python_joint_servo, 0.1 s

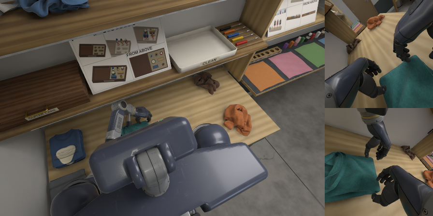R joints -24 -1 -22 105 -37 -95 83, 375 -74 67, 7 7 -99, 74 -67 0, 41, tips 15 19 124, 21 75 125, 4 75 125, -13 75 121, -27 77 109. L joints -18 44 -12 48 44 -79 -73, 504 -98 67, 0 0 -100, 13 99 0, 40, tips 15 -19 125, 21 -74 126, 4 -75 125, -12 -75 121, -27 -77 109. Torso joints 676. Base. Camera -52 13 1063, 50 -22 -84, -42 -91 -1
right.servo_j([-0.412, -0.013, -0.378, 1.839, -0.652, -1.664, 1.441])
right.gripper.move(0.041)
right.move_thumb(0.015, 0.019, 0.124)
right.move_index(0.021, 0.075, 0.125)
right.move_middle(0.004, 0.075, 0.125)
right.move_ring(-0.013, 0.075, 0.121)
right.move_little(-0.027, 0.077, 0.109)
left.servo_j([-0.317, 0.773, -0.216, 0.835, 0.768, -1.386, -1.281])
left.gripper.move(0.040)
left.move_thumb(0.015, -0.019, 0.125)
left.move_index(0.021, -0.074, 0.126)
left.move_middle(0.004, -0.075, 0.125)
left.move_ring(-0.012, -0.075, 0.121)
left.move_little(-0.027, -0.077, 0.109)
torso.move(0.676)
base.move(0.000, 0.000, 0.000)

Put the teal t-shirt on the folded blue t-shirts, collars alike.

right.servo_j([-0.413, -0.010, -0.379, 1.837, -0.651, -1.666, 1.442])
right.gripper.move(0.040)
left.servo_j([-0.315, 0.774, -0.216, 0.832, 0.768, -1.386, -1.284])
left.move_index(0.021, -0.075, 0.126)
